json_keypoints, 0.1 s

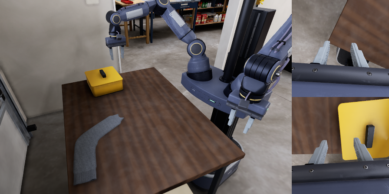R 489 -444 204, 0 0 -100, 99 -15 0, 55. L 417 320 183, 0 0 -100, 17 -99 0, 44. Base. Camera 950 507 631, -47 -67 -57, -81 58 -1
{"right": {"points": [488.7, -443.0, 323.8, 451.8, -438.0, 203.6, 526.3, -449.1, 203.9]}, "left": {"points": [417.3, 320.2, 302.8, 422.6, 288.7, 182.9, 412.0, 351.5, 182.8]}, "base": [0.0, 0.0, 0.000]}

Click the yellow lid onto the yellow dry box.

{"right": {"points": [468.2, -431.3, 336.0, 430.9, -425.7, 216.0, 505.3, -436.9, 216.0]}, "left": {"points": [417.1, 320.2, 302.8, 422.5, 288.7, 182.8, 411.9, 351.5, 182.8]}}
